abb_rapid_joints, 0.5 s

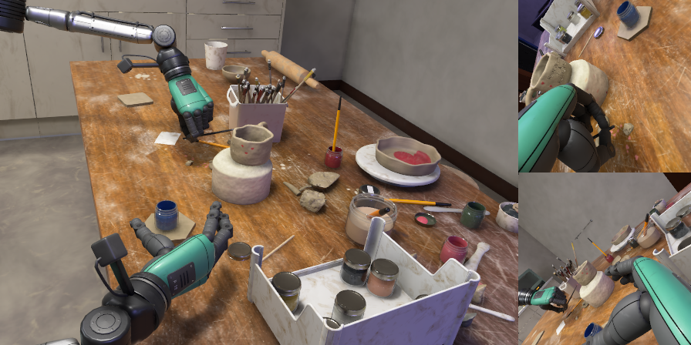R joints 4 29 -3 94 122 -43 -10, 511 -166 115, 9 99 -5, 99 -9 9, 96, tips 15 -12 123, 21 106 124, 4 107 125, -12 107 121, -28 103 103. L joints 73 38 -71 60 104 -60 -74, 628 195 58, 16 3 -99, -16 99 0, 0, tips 18 -38 106, 20 -52 108, 6 -45 65, -10 -42 58, -22 -41 52. Torso joints 229. Camera 378 -706 506, 37 79 -49, 92 -38 9
T_ROB_R: MoveAbsJ [4.2,29.3,-3.0,93.9,122.1,-43.3,-9.6], vmax, fine, tool0;
T_ROB_R: g_MoveTo 96.0;
T_ROB_R: Set_thumb [15.1,-11.9,122.9];
T_ROB_R: Set_index [21.4,105.5,124.3];
T_ROB_R: Set_middle [3.5,106.5,125.2];
T_ROB_R: Set_ring [-12.3,106.7,121.4];
T_ROB_R: Set_little [-28.0,103.2,102.9];
T_ROB_L: MoveAbsJ [73.5,38.4,-71.1,60.5,104.0,-59.8,-74.5], vmax, fine, tool0;
T_ROB_L: g_MoveTo 0.0;
T_ROB_L: Set_thumb [17.6,-37.7,106.1];
T_ROB_L: Set_index [19.5,-52.5,108.0];
T_ROB_L: Set_middle [6.3,-45.0,64.8];
T_ROB_L: Set_ring [-10.3,-41.6,57.6];
T_ROB_L: Set_little [-21.7,-41.2,52.0];
Set_torso [228.8];

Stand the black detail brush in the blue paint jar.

T_ROB_R: MoveAbsJ [4.2,29.4,-3.0,94.2,122.0,-43.1,-9.4], vmax, fine, tool0;
T_ROB_R: g_MoveTo 95.9;
T_ROB_R: Set_thumb [15.1,-12.0,122.9];
T_ROB_R: Set_index [21.4,104.8,124.6];
T_ROB_R: Set_middle [3.6,106.7,125.2];
T_ROB_R: Set_ring [-12.3,107.3,121.2];
T_ROB_R: Set_little [-28.4,104.4,101.9];
T_ROB_L: MoveAbsJ [74.2,44.3,-71.0,73.7,110.0,-56.7,-54.0], vmax, fine, tool0;
T_ROB_L: Set_thumb [17.7,-41.6,104.1];
T_ROB_L: Set_index [20.1,-48.6,105.8];
T_ROB_L: Set_middle [6.3,-45.1,64.8];
T_ROB_L: Set_ring [-10.5,-41.8,57.5];
T_ROB_L: Set_little [-21.1,-40.3,52.5];
Set_torso [227.9];
